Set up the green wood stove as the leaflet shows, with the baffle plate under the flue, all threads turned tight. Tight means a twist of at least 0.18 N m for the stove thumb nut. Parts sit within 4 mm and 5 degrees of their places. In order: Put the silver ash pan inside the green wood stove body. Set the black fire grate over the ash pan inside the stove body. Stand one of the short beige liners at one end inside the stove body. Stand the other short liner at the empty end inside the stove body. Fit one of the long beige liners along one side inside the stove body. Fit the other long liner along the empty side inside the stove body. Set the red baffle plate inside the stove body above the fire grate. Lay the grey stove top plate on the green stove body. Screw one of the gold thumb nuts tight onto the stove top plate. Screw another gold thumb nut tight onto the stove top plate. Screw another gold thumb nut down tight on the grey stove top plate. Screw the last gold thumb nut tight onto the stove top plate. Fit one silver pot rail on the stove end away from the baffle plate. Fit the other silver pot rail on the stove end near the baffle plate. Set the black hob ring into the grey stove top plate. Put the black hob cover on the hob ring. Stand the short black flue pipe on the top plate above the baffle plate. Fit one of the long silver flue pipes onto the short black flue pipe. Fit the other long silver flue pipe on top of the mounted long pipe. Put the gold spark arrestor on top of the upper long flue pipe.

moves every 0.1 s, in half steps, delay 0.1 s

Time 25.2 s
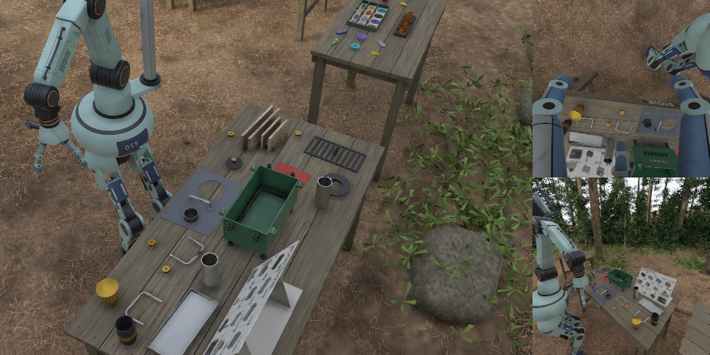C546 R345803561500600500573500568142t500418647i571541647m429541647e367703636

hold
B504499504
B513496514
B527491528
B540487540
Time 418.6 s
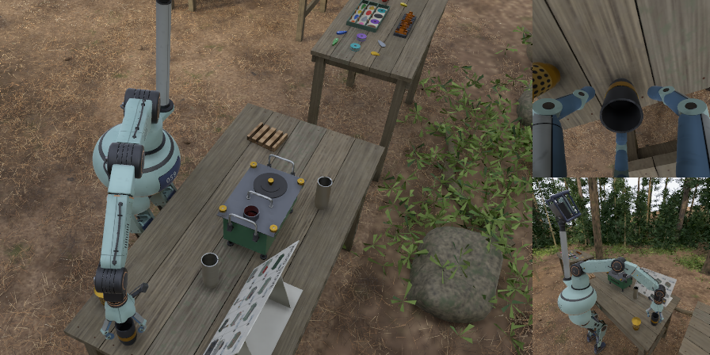C546 R408872448500600500526500403083t500450647i543525647m457525647e410770526

Rt500505500i496498500m504497500
Rt500505500i495498500m504497500
Rt500505500i495498500m504498500
Rt500505500i495497500m504498500
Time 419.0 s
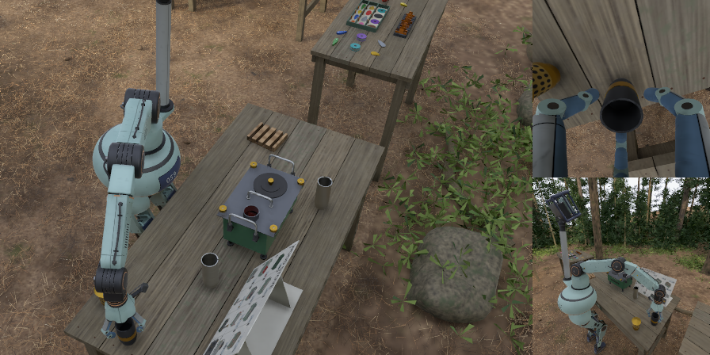C546 R408872448500600500526500403069t500458647i537522647m463521647e410770526

Rt500505500i496497500m504498500
Rt500505500i496497500m504498500
Rt500505500i495497500m504498500
Rt500505500i495497500m504498500
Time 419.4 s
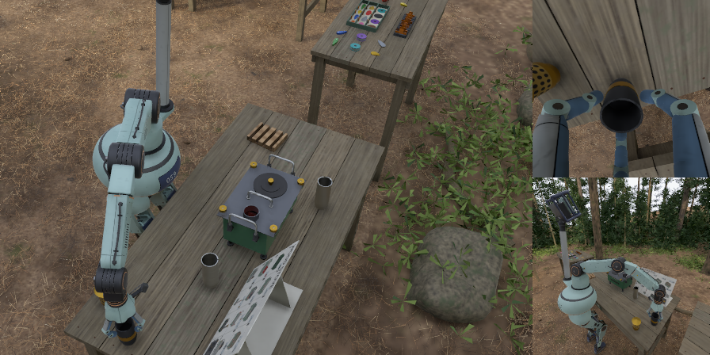C546 R408872448500600500526500403059t500464647i533519647m467519647e410770526

Rt500505500i495497500m504497500
Rt500501500i498499500m501500500
Rt500512496i485492494m515491495
Rt500523490i471484485m529483486
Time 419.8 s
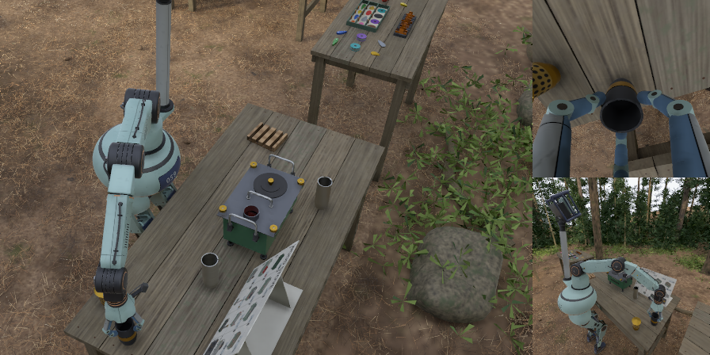C546 R408872448500600500526500403054t500466647i530517647m468518647e410770526

Rt500532485i462478476m539478477
R500492500i463479477
R500480500t500529486i464479478
R505458507500490500500
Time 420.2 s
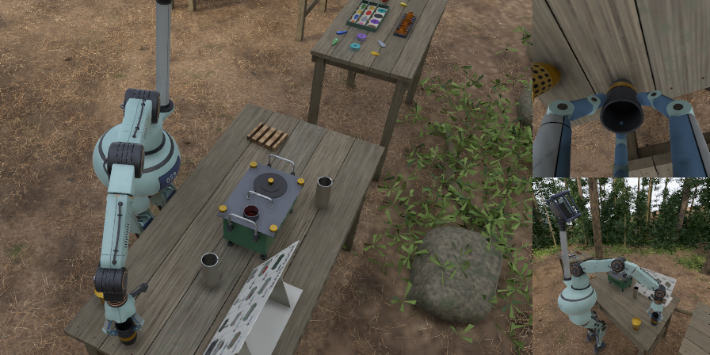C546 R408871448500600500526500403049t500469646i528516646m470517646e410770526

R517434519500468500500
R535420534500450500500
R552426552500438500500
R562438562500434500500
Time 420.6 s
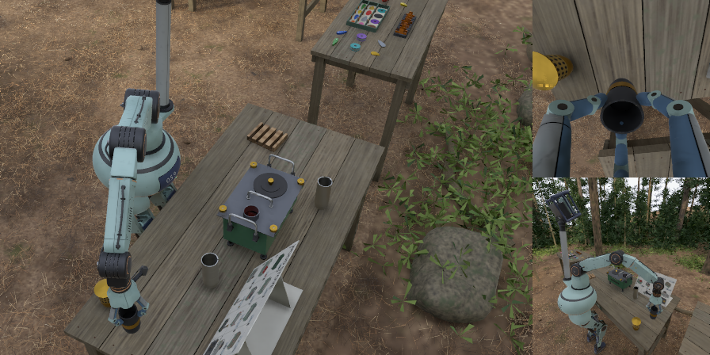C546 R415856455500600500556500417049t500470645i528517646m470518646e414752532

R567446569500432500500
R569448571502432500500
R567450569502434500500
R567452569502434500500
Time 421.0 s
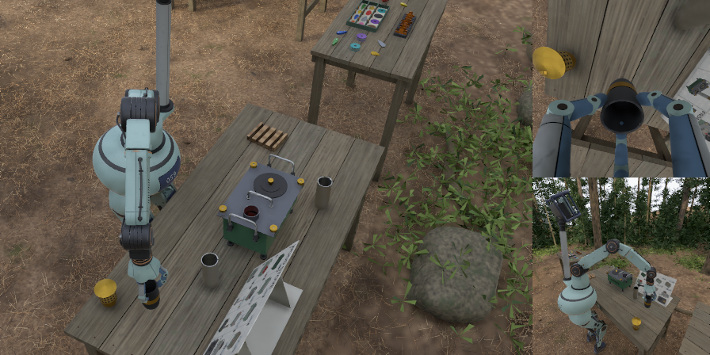C546 R427846468500600499586500449049t500470645i528517646m470518646e420739541

R569452569502432500500
R569452571502432500500
R569452571502432500500
R569452569502432500500
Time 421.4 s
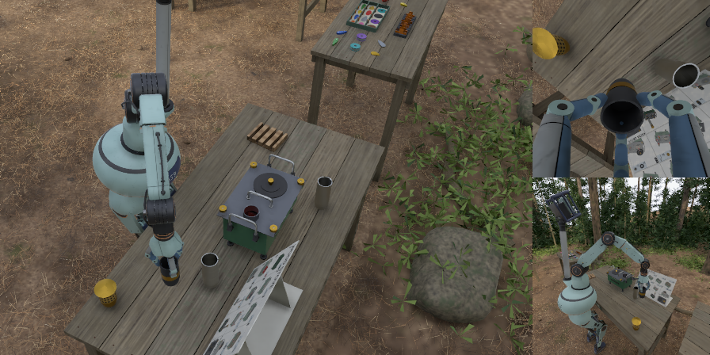C546 R442835484500600500600500498049t500470645i528517646m470518646e427726553

R568452567502434500500
R567452569502434500500
R569452571500434498500
R567452569500434498500
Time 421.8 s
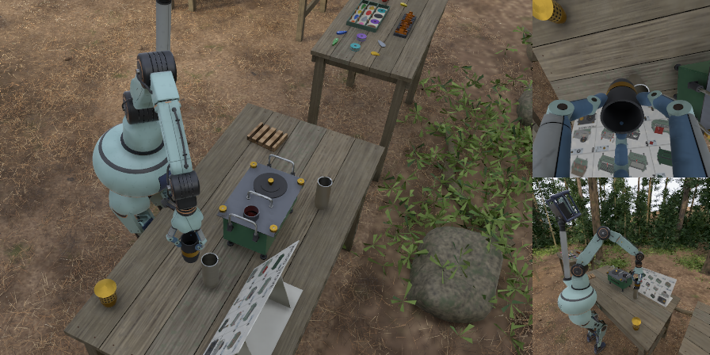C546 R459824501499600499586501552049t500470645i528517646m470518646e432715570

R567452569502432500500
R567452569502434500500
R569452569502434500500
R569452569502434500500
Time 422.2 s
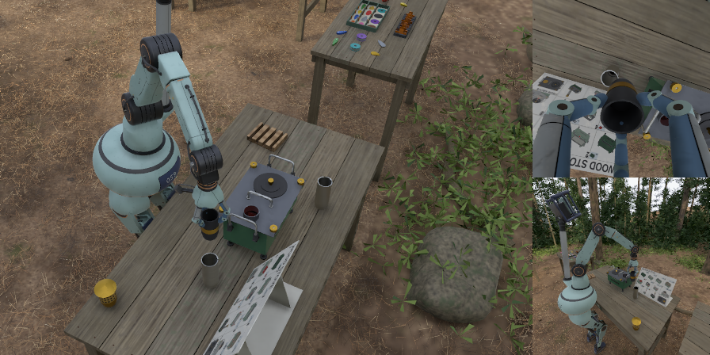C546 R473814516499600499550501587049t500470645i528517646m470518646e434710581

R569452569500432498500
R569454569500432498500
R569456571502434500500
R569464571502436500500
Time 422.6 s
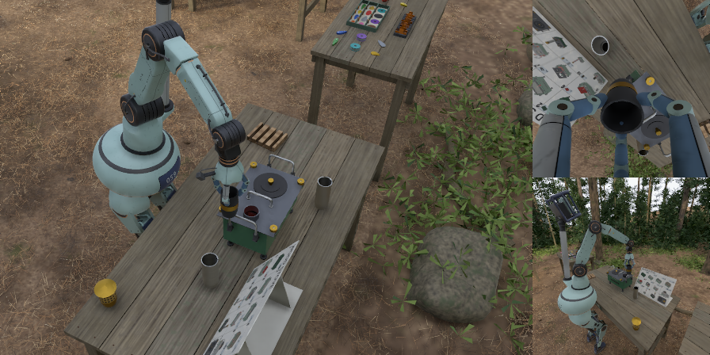C546 R488804531499600499501501600049t500470645i528517646m470518646e435707590

R572472573502434500500t500528487m539479477
R572490573502440500500
R574516574500454498500
R559542559500474498500
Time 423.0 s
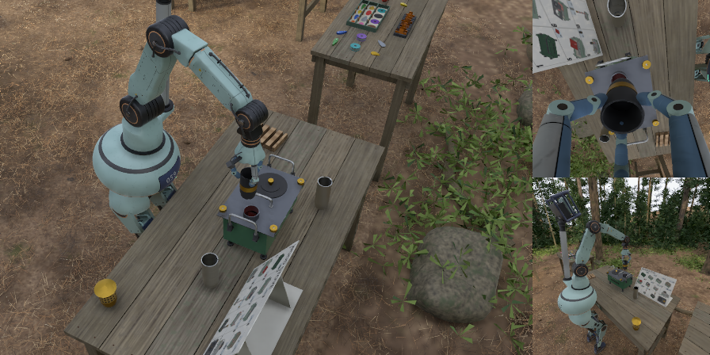C546 R502801545499600499462500593049t500470645i528516646m470518646e437706594

R535558534502490498500
R516554515
R505540507
R502522502500500500500
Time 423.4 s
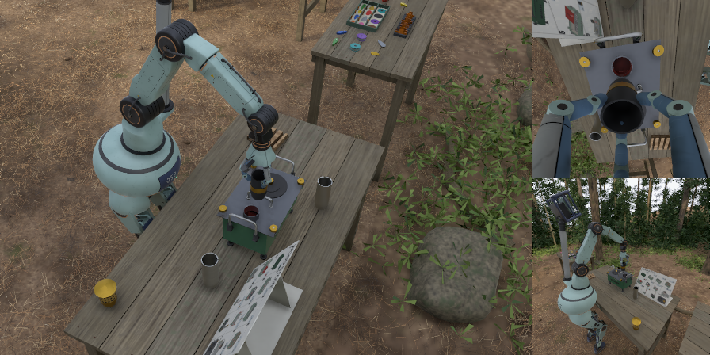C546 R509813552500600500455500589049t500470645i528516646m470518646e444710594

hold
hold
hold
hold
R492504488
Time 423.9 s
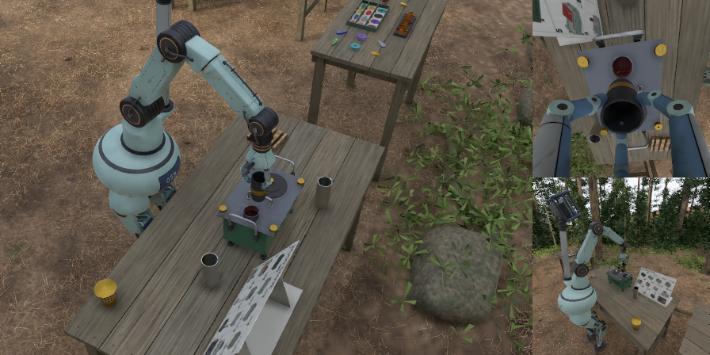C546 R509814552500600500455500589049t500470645i528516646m470518646e445710593

R482508475500500498500
R476512465
R474516463i463480478
R480526472
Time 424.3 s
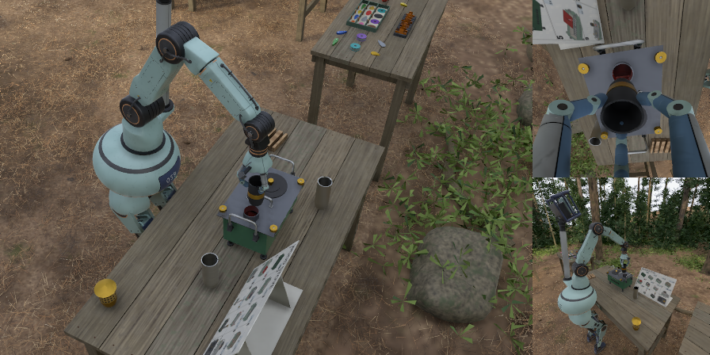C546 R506816548501600500455500589049t500470645i528516646m470518646e444710591

R491532484
R497528495
R498522500
R498522500
